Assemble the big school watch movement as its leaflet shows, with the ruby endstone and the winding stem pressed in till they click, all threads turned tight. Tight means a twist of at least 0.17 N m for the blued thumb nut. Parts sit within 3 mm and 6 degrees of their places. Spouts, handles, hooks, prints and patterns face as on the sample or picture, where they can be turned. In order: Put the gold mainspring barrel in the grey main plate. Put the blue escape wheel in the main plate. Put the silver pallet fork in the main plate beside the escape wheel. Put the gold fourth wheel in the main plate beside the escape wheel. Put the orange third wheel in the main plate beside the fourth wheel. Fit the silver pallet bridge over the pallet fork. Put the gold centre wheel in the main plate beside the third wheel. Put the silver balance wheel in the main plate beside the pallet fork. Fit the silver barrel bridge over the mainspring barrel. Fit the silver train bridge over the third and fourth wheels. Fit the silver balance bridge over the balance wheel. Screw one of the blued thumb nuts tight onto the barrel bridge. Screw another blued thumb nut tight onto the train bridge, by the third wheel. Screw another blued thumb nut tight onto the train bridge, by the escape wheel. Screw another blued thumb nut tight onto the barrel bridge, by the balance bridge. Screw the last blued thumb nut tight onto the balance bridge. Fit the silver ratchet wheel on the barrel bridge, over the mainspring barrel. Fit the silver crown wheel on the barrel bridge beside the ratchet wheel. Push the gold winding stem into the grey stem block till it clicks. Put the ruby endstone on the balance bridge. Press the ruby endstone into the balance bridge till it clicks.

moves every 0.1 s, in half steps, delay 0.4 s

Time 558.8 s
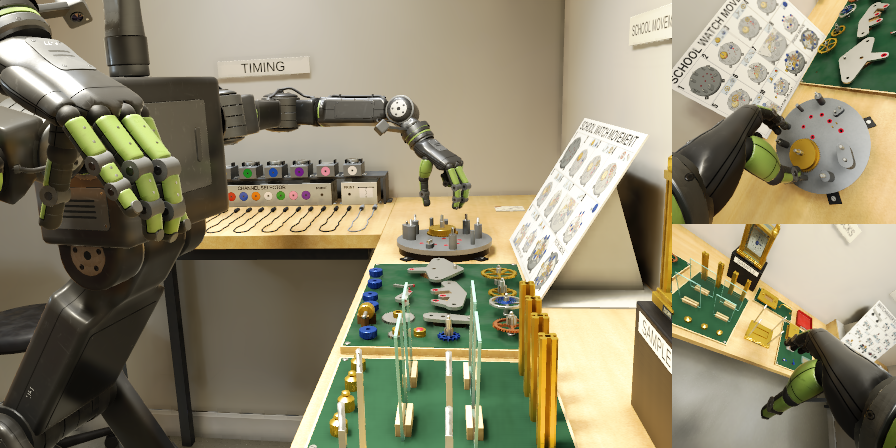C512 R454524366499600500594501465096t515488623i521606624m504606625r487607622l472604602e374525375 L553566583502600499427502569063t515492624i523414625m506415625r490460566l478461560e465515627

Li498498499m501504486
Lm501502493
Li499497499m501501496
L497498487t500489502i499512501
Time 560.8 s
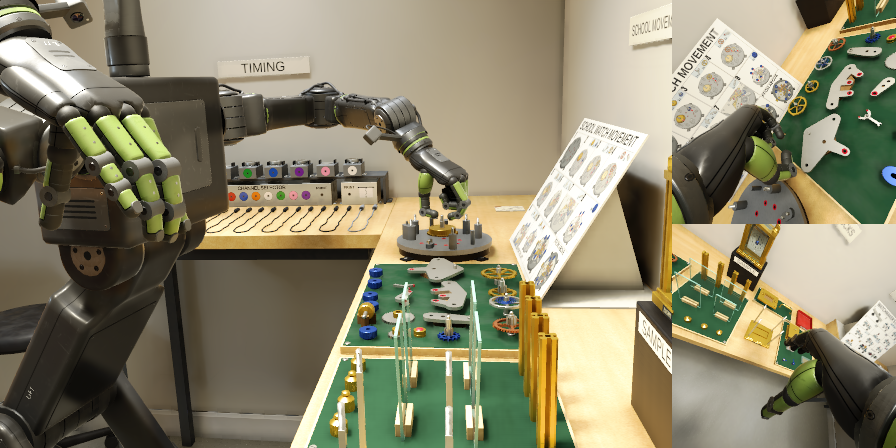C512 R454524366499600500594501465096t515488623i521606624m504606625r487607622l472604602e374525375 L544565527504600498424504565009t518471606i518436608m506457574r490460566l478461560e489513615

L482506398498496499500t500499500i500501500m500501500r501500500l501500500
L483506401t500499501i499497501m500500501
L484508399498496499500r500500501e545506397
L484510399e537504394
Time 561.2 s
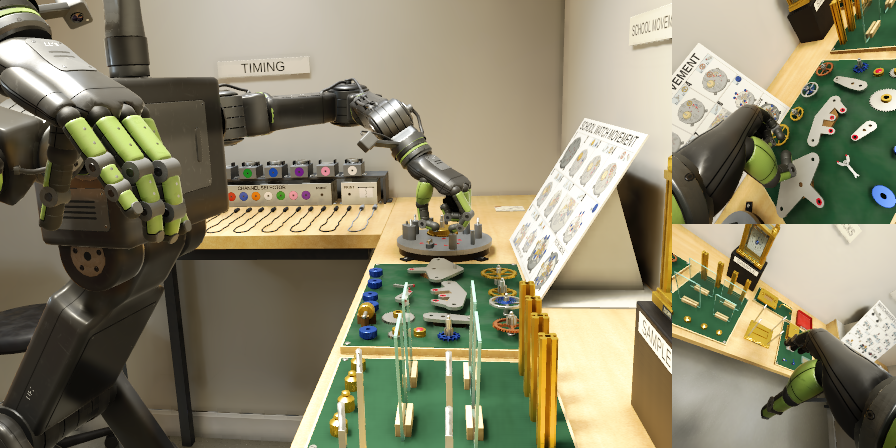C512 R454524366499600500594501465096t515488623i521606624m504606625r487607622l472604602e374525375 L541566500505600497422506563007t517470605i518440607m506456573r490460566l478461559e508512594

L483510401498498499500e529504395
L483512401498496499500
L483512401
L483512406498498499500
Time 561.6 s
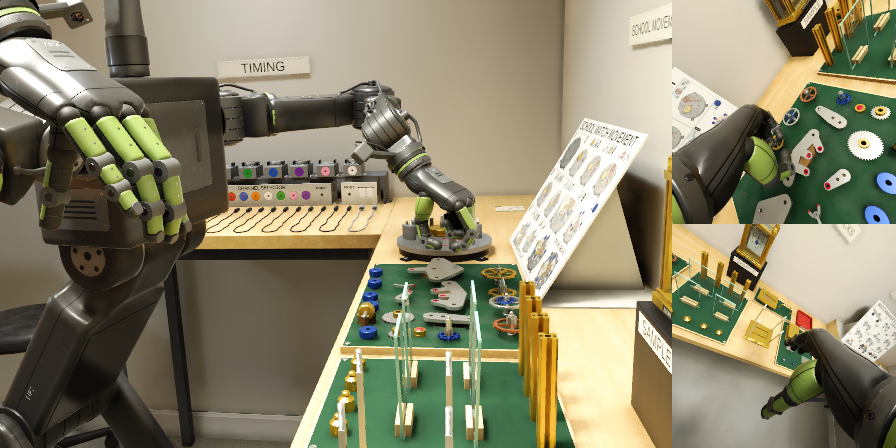C512 R454524366499600500594501465096t515488623i521606624m504606625r487607622l472604602e374525375 L537568478505600496421506560007t517469606i518437608m506456574r490460566l479461559e518514572

L486512416498498499500
L490516443498498499500e494512434
L495520475e496506466
L498518496e497510487
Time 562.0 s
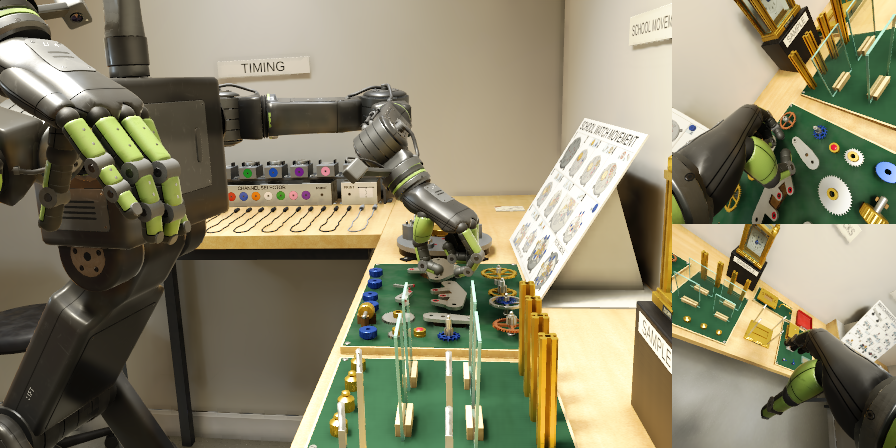C512 R454525365499600500594501465096t515488623i521606624m504606625r487607622l472604602e374525375 L534572455505600496419507559007t517469606i518437608m506456574r490460566l479461560e521516550

L499508502e498510496
L500498503e500500497
hold
hold
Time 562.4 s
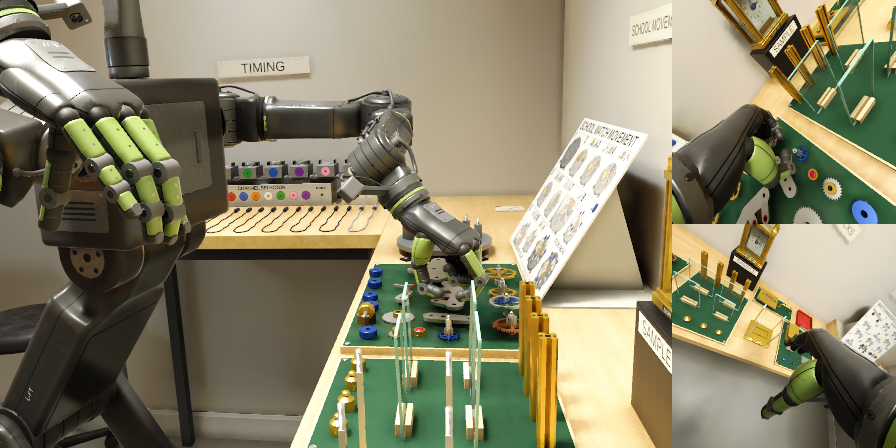C512 R454525365499600500594501465096t515488623i521606624m504606625r487607622l472604602e374525375 L532576447506600496419507558007t517469606i518437608m506456574r490460566l479461560e521518541

hold
hold
hold
L501498506
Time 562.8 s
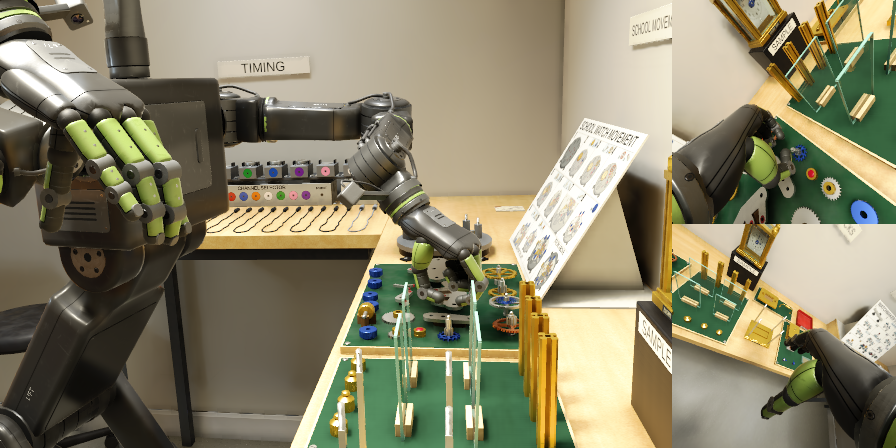C512 R454524366499600500594501465096t515488623i521606624m504606625r487607622l472604602e374525375 L532576447506600495419508558007t517469606i518437608m506456574r490460566l479461560e521519541

hold
hold
L497498503
hold
L497500503
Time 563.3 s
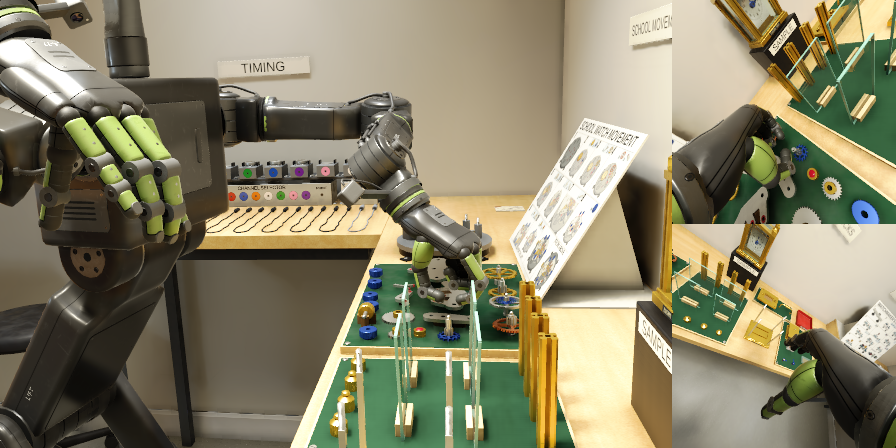C512 R454524366499600500594501465096t515488623i521606624m504606625r487607622l472604602e374525375 L532576447506600495419508558007t517469606i518437608m506456574r490460566l479461560e521519541

L499508502
L499520502
L499530502
L499532502
L499526502
L500516503
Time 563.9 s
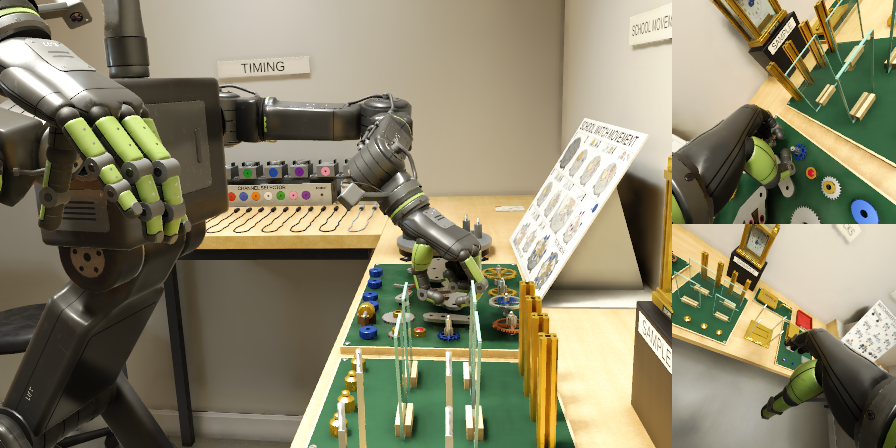C512 R454524366499600500594501465096t515488623i521606624m504606625r487607622l472604602e374525375 L532579447506600495419507558007t517469606i518437608m506456574r490460566l479461560e520520541

L497508503
hold
hold
L500496503
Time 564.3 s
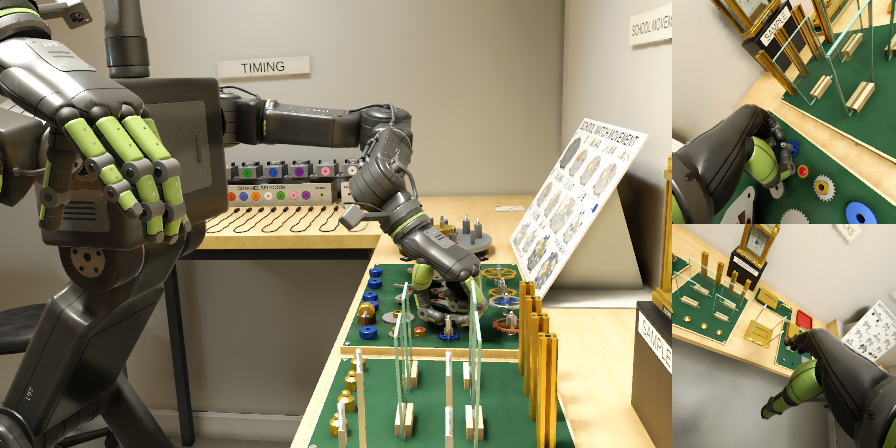C512 R454525366499600500594501465096t515488623i521606624m504606625r487607622l472604602e374525375 L532584447506600495419508558007t517469606i518437608m506456574r490460566l479461560e520524541

Lt500495500i500505500
L502498501
L502498501i500505500
Li500505500
Li501505500
Lt500501500i501505500
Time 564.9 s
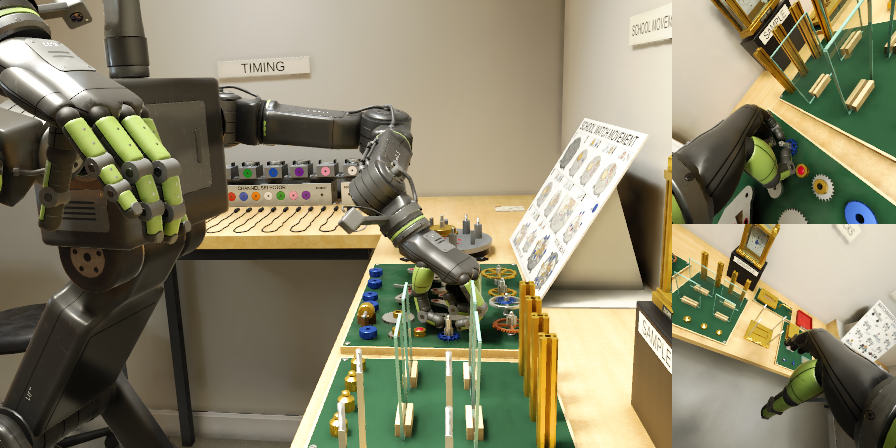C512 R454524366499600500594501465096t515488623i521606624m504606625r487607622l472604602e374525375 L532585447506600495419508558004t517467607i518439608m506456574r490460566l479461560e520524541

Lt500501499i500501499
Lt501497497i500502497m500500497r500500498l500500498
Lt501494496i501504496r500500497
Lm500500497l501500497
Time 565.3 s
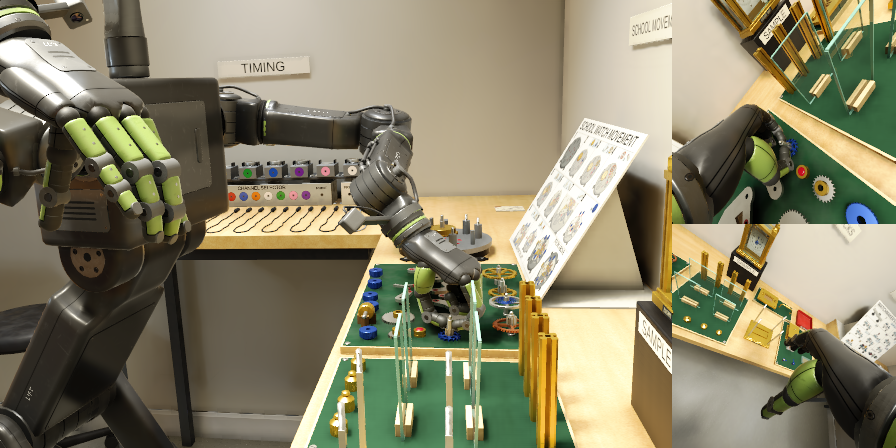C512 R454524366499600500594501465096t515488623i521606624m504606625r487607622l472604602e374525375 L532585447506600495419508558000t517465607i519444609m506456574r490460566l479461560e520524541

Lt501494498i501505498m500500497r500500497
Lm500500497r500500497l501500498
L499496502m500500497l500500498
L499492502m500500497r500500497l500500498
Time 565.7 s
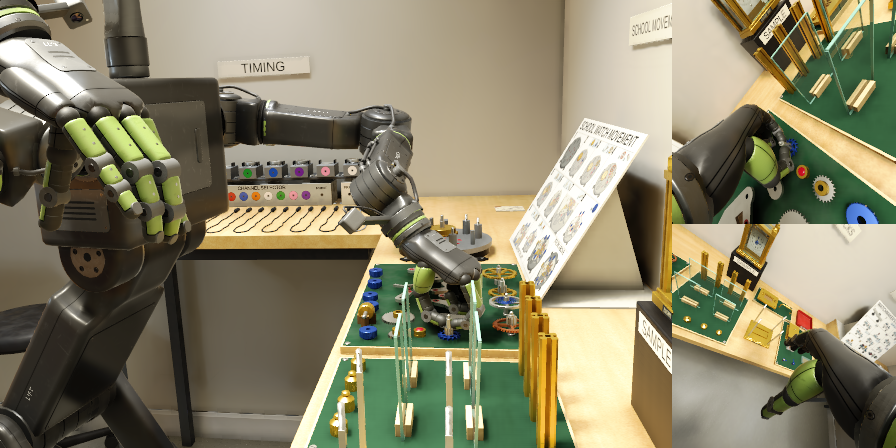C512 R454524366499600500594501465096t515488623i521606624m504606625r487607622l472604602e374525375 L532585447506600495419508558000t518464605i519445607m507456572r490460564l479461558e520524541

L499486502
L499482502m500500497r500499497l500499498
L499480502
L500482503t501493497i501505498m500500497l500499498
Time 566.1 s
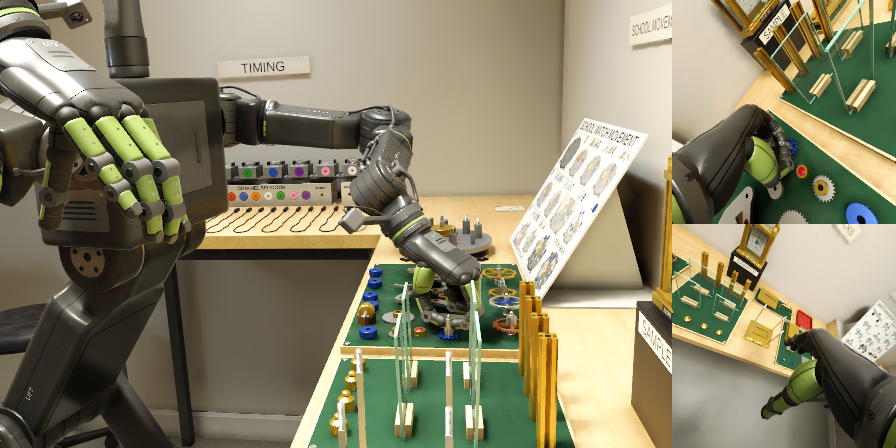C512 R454524366499600500594501465096t515488623i521606624m504606625r487607622l472604602e374525375 L532585447506600495419508558000t518464606i519446607m507456568r490460561l479460555e520524541

L500484503m500499498r499499498l500499498e501484496
L499488504e501486496
L497494503e500496497
Lm500500499r500498499
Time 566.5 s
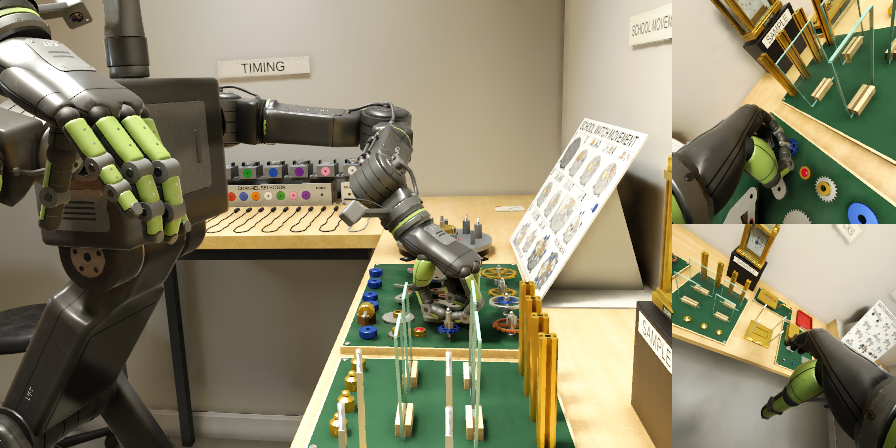C512 R454524366499600500594501465096t515488623i521606624m504606625r487607622l472604602e374525375 L532582447506600495419508558000t518464606i519446607m507456565r491459558l479460553e520523541

hold
L499498504
L498484509
L499470520
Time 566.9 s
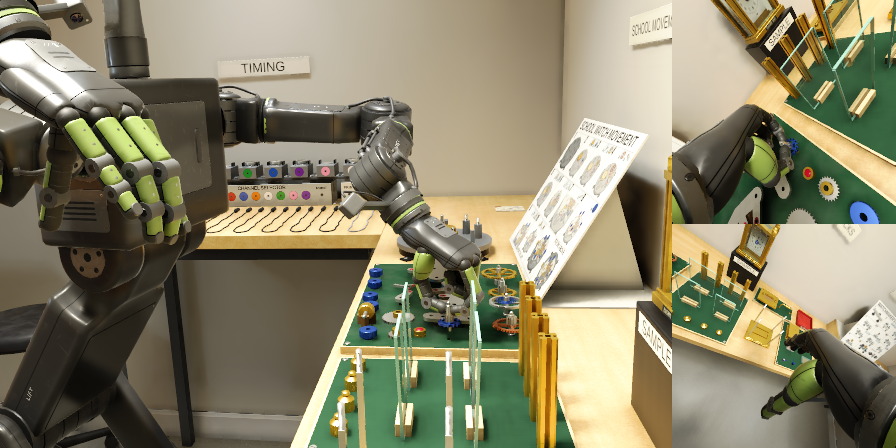C512 R454524366499600500594501465096t515488623i521606624m504606625r487607622l472604602e374525375 L532580447506600495419508558000t518464606i519445608m507455563r490459556l478459551e520521541

L505468551500496500500
L513472580500494500500
L516474598502494501500e501482588
L517474603502494501500e495476591
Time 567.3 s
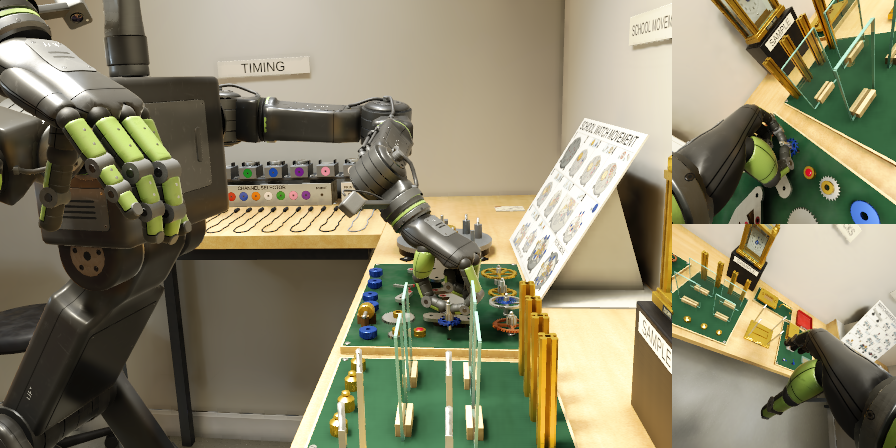C512 R454525366499600500594501465096t515488623i521606624m504606625r487607622l472604602e374525375 L532579448506600495419508558000t518464606i519445608m507455562r490457556l478459551e520520541

L515474602502494501500e489476589
L513476601502494501500
L516474601500494500500
L517482603502492501500
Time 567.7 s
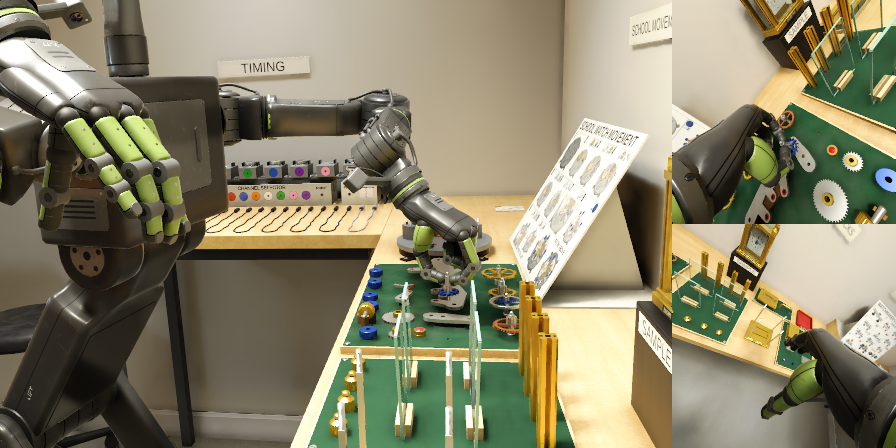C512 R454524366499600500594501465096t515488623i521606624m504606625r487607622l472604602e374525375 L535572465506600496417507555000t518464606i519445608m507455562r490457556l478459551e521515561

L517484603502492501500
L517484603503494500500e454490589
L517488603503494500500e449492585
L517492603502492501500e443498580
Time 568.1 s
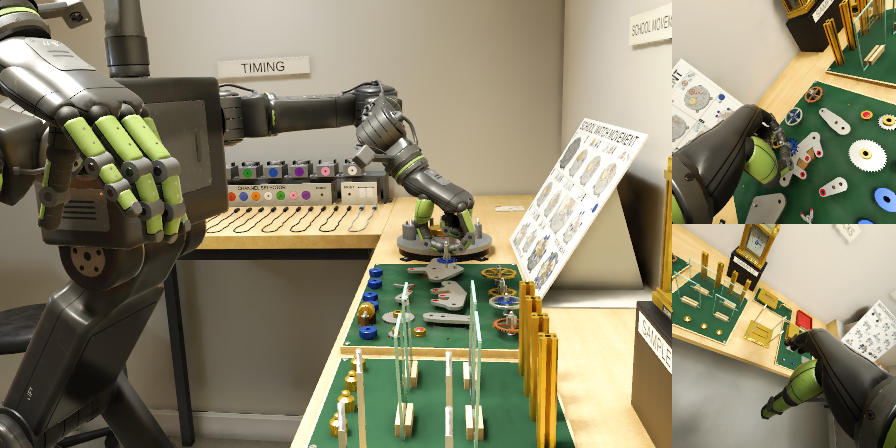C512 R454524366499600500594501465096t515488623i521606624m504606625r487607622l472604602e374525375 L539567487506600496414507550000t518464606i519445608m507455562r490457556l478459551e515513582

L517494603500492500500e436498579
L515498605502492501500
L515498605502494501500
L518502605502494501500
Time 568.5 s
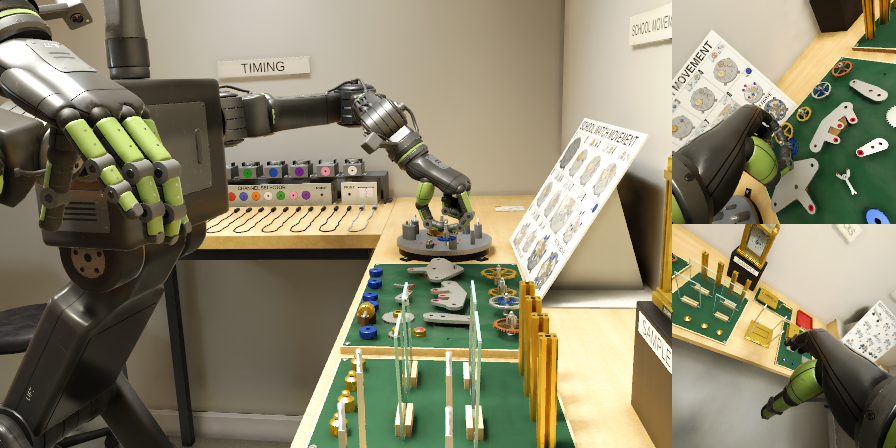C512 R454524366499600500594501465096t515488623i521606624m504606625r487607622l472604602e374525375 L543565510506600498411506546000t518464606i519445608m507455562r490457556l478459551e503512601

L517502603500492500500
L518504602500492500500
L516510598503494500500
L513518585503494500500
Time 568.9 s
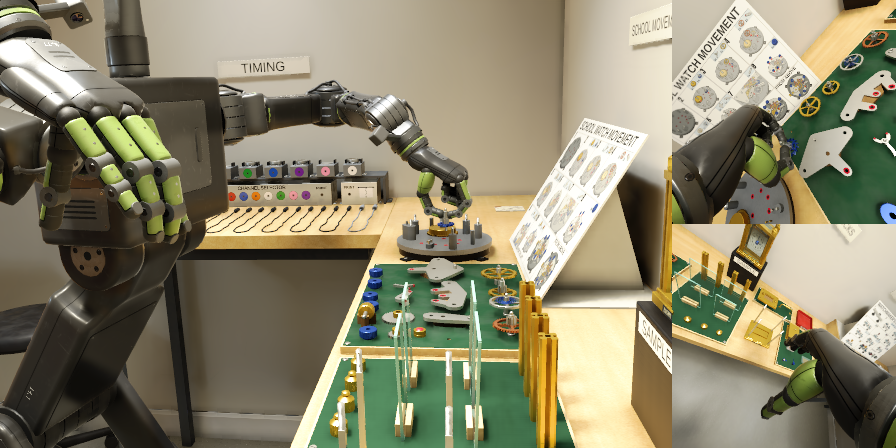C512 R454524366499600500594501465096t515488623i521606624m504606625r487607622l472604602e374525375 L547565533505600500409505541000t518464606i519445608m507455562r490457556l478459551e488513615

L509540556
L504558527500498500500
L501552508
L500536500
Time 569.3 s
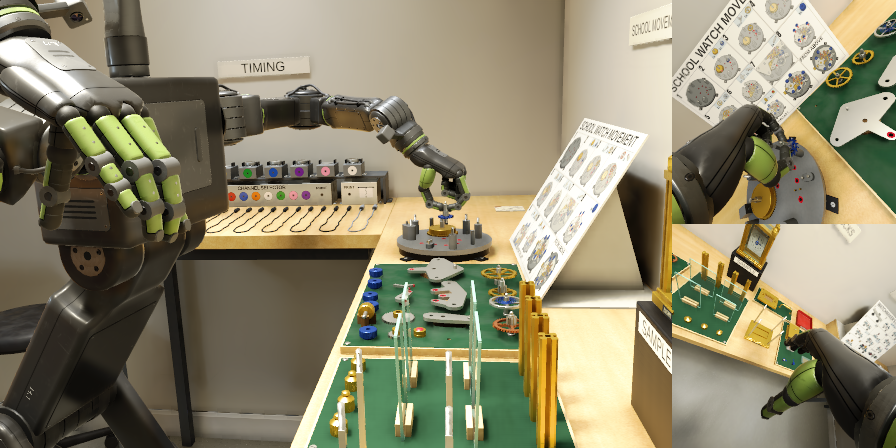C512 R454524366499600500594501465096t515488623i521606624m504606625r487607622l472604602e374525375 L550566552505600501407505537000t518464606i519445608m507455562r490457556l478459551e478514622

L500516497
hold
hold
hold
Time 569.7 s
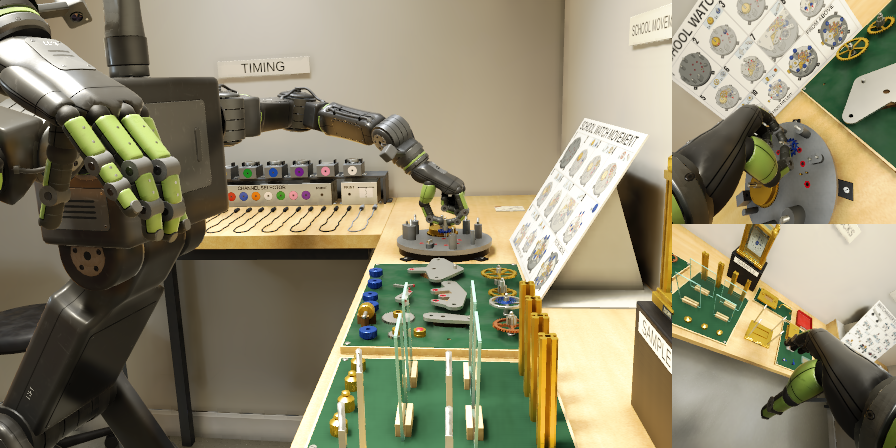C512 R454524366499600500594501465096t515488623i521606624m504606625r487607622l472604602e374525375 L551577560505600501407504535000t518464606i519445608m507455562r490457556l478459551e475515623

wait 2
L500496497
hold
L500498500
hold
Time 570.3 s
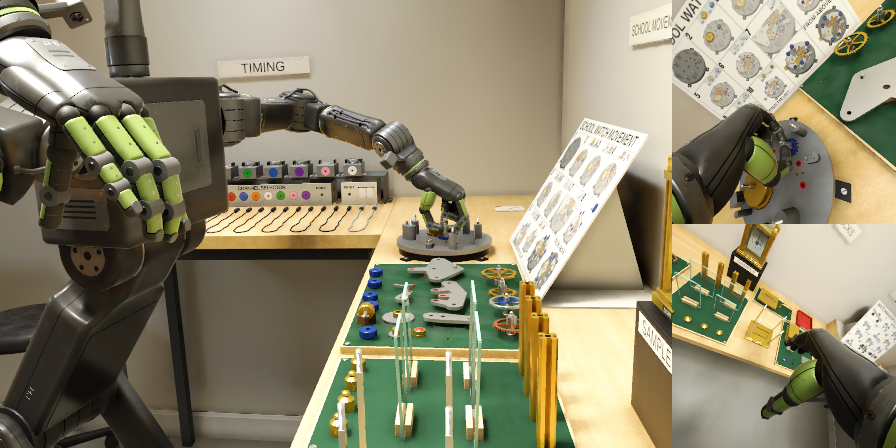C512 R454524366499600500594501465096t515488623i521606624m504606625r487607622l472604602e374525375 L551579560505600501407505535000t518464606i519445608m507455562r490457556l478459551e475515623

hold
L499502502
L499506502503500500500
L499508502
L499506502
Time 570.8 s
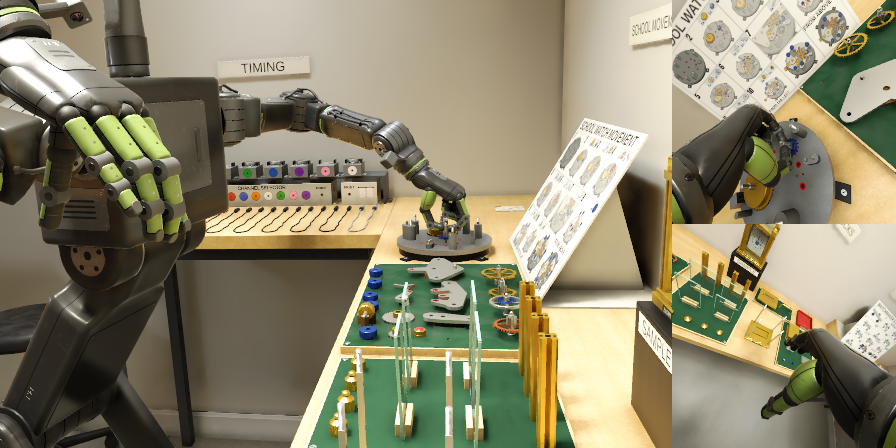C512 R454524366499600500594501465096t515488623i521606624m504606625r487607622l472604602e374525375 L552578559505600501407505535000t518464606i519445608m507455562r490457556l478459551e475515623

L499504502
L500504500
hold
hold
